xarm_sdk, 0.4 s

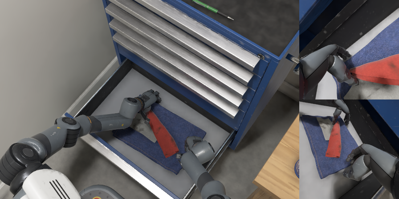R 548 -55 256, -27 -6 -96, 74 63 -25, 30, tips 16 24 123, 26 70 125, 6 70 125, -15 71 121. L 635 231 189, 4 1 -100, -100 -2 -4, 81, tips 17 1 124, 28 -95 125, 6 -97 125, -17 -94 121. Base. Camera 145 -284 1879, 28 30 -91, 63 -77 -6
right.set_servo_cartesian([548.2, -55.5, 255.6, -165.6, -7.5, 128.7])
right.set_gripper_position(266)
right.move_thumb(16.5, 23.6, 123.4)
right.move_index(25.6, 70.0, 124.9)
right.move_middle(5.6, 70.2, 124.8)
right.move_ring(-14.7, 70.7, 121.4)
left.set_servo_cartesian([635.4, 230.7, 188.7, -177.8, 0.3, -88.8])
left.set_gripper_position(713)
left.move_thumb(16.6, 1.0, 124.4)
left.move_index(28.0, -95.0, 125.3)
left.move_middle(5.6, -97.0, 124.8)
left.move_ring(-16.8, -94.1, 121.1)
base.move(0.0, 0.0, 0.0)

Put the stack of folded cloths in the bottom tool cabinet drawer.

right.set_servo_cartesian([548.2, -55.4, 255.7, -165.6, -7.5, 128.7])
left.set_servo_cartesian([644.7, 230.7, 188.1, -177.9, 0.3, -88.4])
left.set_gripper_position(692)
left.move_thumb(16.7, -1.7, 124.5)
left.move_index(27.9, -92.9, 125.3)
left.move_middle(5.6, -94.9, 124.8)
left.move_ring(-16.9, -92.4, 121.1)
